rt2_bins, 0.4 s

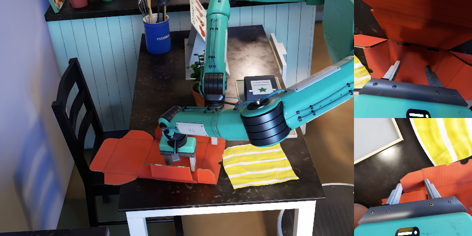R 527 1 14, 0 4 -100, 21 98 4, 62. L 650 164 16, -3 -16 -99, 98 -20 0, 70. Base. Camera 558 1400 1043, 6 -83 -56, -100 -2 -8

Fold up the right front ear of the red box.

0 130 137 151 128 128 128 116 128 128 128 128 128 128 92 128 128 128
